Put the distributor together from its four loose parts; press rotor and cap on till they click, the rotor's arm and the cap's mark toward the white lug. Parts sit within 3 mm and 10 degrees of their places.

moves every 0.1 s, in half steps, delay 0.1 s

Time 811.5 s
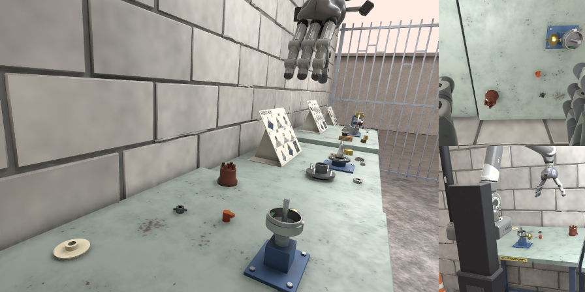C513 R558490410500600500443500418152t500408676i530590678m500590678r470590678e598391324

hold
B505500505
B517500517
B529501528
R490504502 B532501531
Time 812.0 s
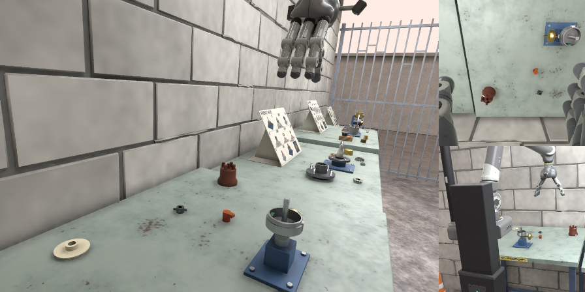C513 R547490410499600500447500415152t500408676i530590678m500590678r470590678e590391327

B523500522
R506496499
hold
hold
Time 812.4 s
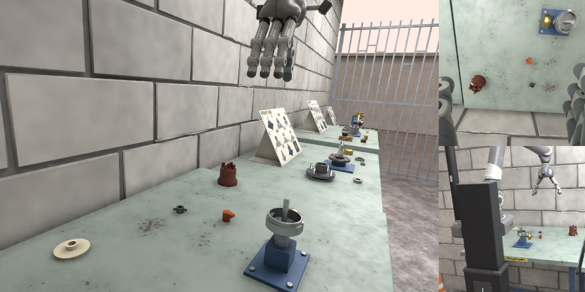C513 R537490410500600500450500413152t500408676i530590678m500590678r470590678e584391329

hold
hold
R502500500
hold
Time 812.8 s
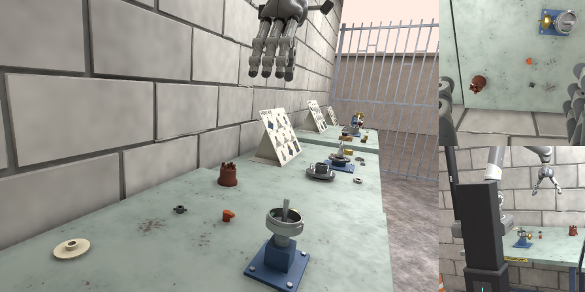C513 R537490410500600500450500413152t500408676i530590678m500590678r470590678e584391329

hold
hold
hold
Ri500501499r500501499
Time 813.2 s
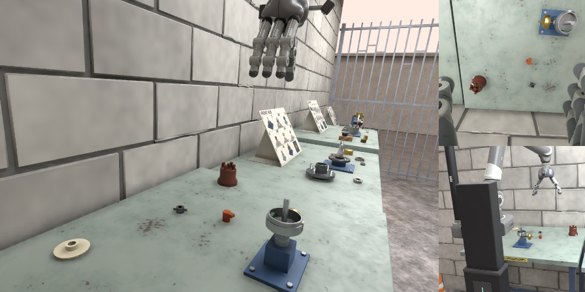C513 R537490410500600500450500413152t500408676i530590678m500590678r470590678e584391329

Ri500509496r500509496
Ri500517491r500517491
Ri500523487r500523487
Ri500519488r500519488
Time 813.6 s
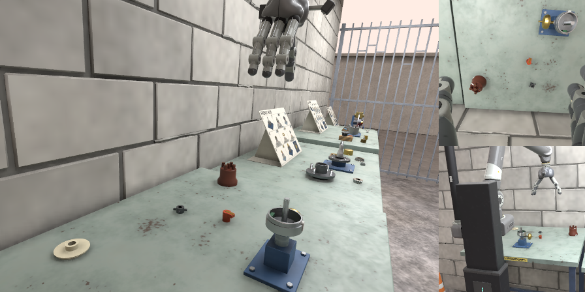C513 R537490410500600500450500413152t500408676i530605671m500590678r470605671e584391329

Ri500516489r500516489
Ri500510492r500510492
Ri500507495r500507495
Ri500505496r500505496
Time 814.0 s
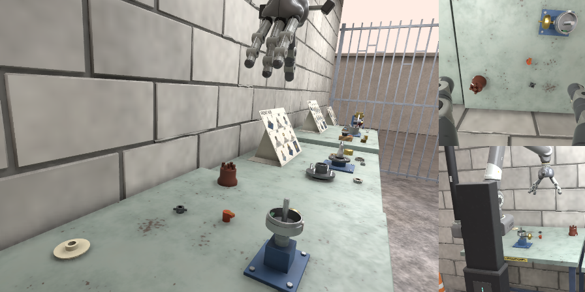C513 R537490410500600500450500413152t500407676i530622659m500590678r470622659e584391329

R496506499t500507500i500504497m500494500r500504497
R484524499t500512500m500488500
R465546499500502500500t500511500m500489500
R449570498500506500500t500510499m500490499
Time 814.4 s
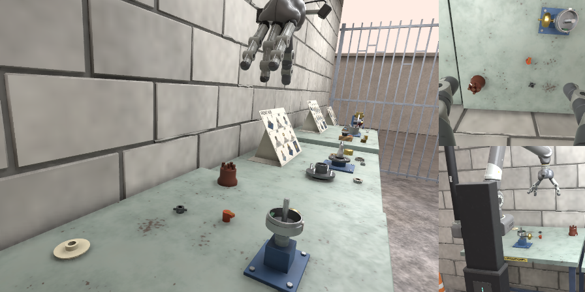C513 R533496410500600500450500414138t500417676i530624657m500579679r470624657e581392331

R438588496500510500500t500508499m500490499
R432594496500512500500t500507500m500489500
R430594496502514502500t500506500m500488500
R430594496502514502500t500507500m500487500
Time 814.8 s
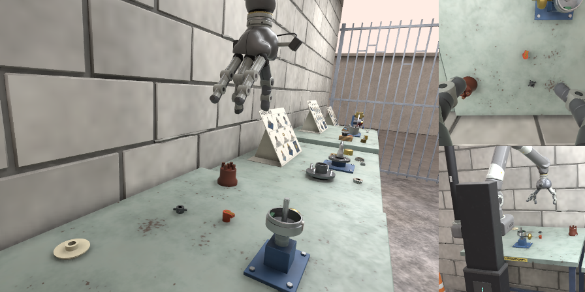C513 R518516409501600499442500419118t500426676i530625657m500567678r470625657e568399340

R432594496502514502500t500507500m500488500
R432594496500514502500t500508500m500488500
R432594496500514502500t500508499m500488500
R430596496502514502500t500509499m500488496
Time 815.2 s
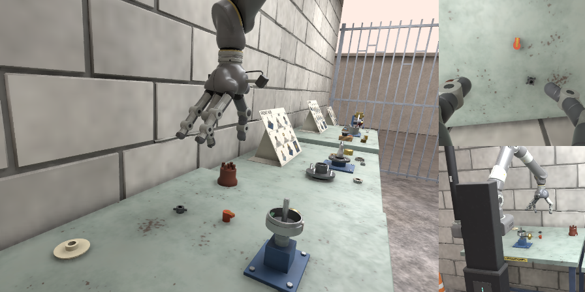C513 R501540408501600499432500427092t500435676i530625657m500550678r470625657e554410348

R430596496503514504500t500509500m500488491
R430594496503512504500t500510500m500487484e434568518
R434594497502512502500t500510500m500488486e435574513
R438594496500510502500t500510500m500490491e444576516
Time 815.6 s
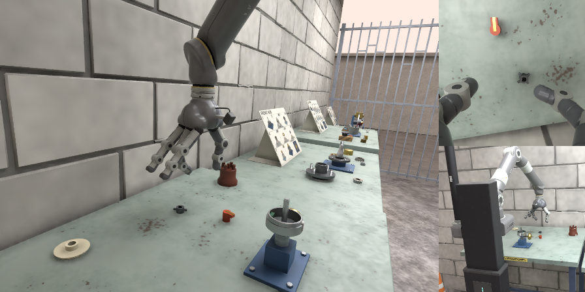C513 R488559408501600500426501433068t500444676i530625657m500535664r470625657e539426352

R451586498501506504500t500511494m500497496
R474566501t500512489m500497499
R490542502t500512485
R498518500t500513486
